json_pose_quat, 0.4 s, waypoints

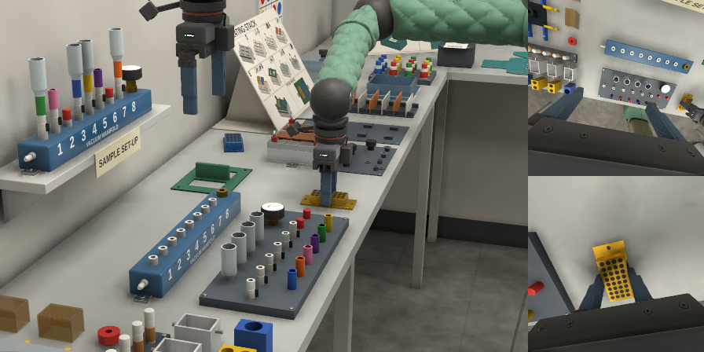R 594 119 16, 0 0 -100, 3 -100 0, 41. L 693 557 329, 0 0 -100, 0 -100 0, 110. Base. Camera 195 1803 678, 29 -90 -34, -95 -31 0
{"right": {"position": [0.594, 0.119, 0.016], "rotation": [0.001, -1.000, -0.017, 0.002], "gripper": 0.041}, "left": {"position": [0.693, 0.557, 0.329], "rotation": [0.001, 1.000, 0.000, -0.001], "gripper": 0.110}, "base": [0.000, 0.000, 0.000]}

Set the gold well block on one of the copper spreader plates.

{"right": {"position": [0.604, 0.099, 0.058], "gripper": 0.030}, "left": {"rotation": [0.000, 1.000, 0.000, 0.000]}}
